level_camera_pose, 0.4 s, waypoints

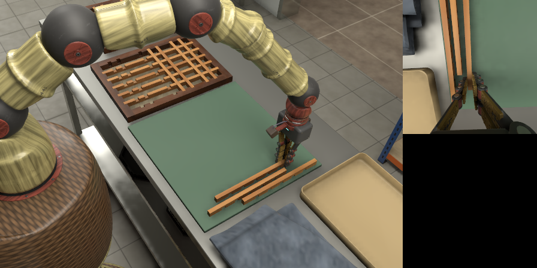R 287 1017 825, 1 100 0, -55 0 84, 11. Base. Camera 1056, 2 74 67, 100 -3 0
R572754456501600500445500584011 B500500500

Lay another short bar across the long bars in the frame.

R570754459501600500445500584000
